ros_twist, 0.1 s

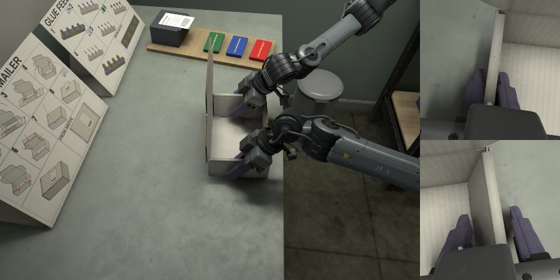R 592 -115 29, 56 -15 -81, -8 -99 13, 50. L 612 123 31, 60 4 -80, -10 -99 -13, 18. Base. Camera 689 629 791, -2 -63 -78, -100 3 0

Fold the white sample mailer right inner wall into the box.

right_twist: {linear: {x: 0.000, y: 0.000, z: 0.000}, angular: {x: 0.00, y: 0.00, z: 0.00}}
right_gripper: {position: 0.010}
left_twist: {linear: {x: 0.000, y: 0.000, z: 0.000}, angular: {x: 0.00, y: 0.00, z: 0.00}}
left_gripper: {position: 0.014}
cmd_vel: {linear: {x: 0.000, y: 0.000}, angular: {z: 0.00}}
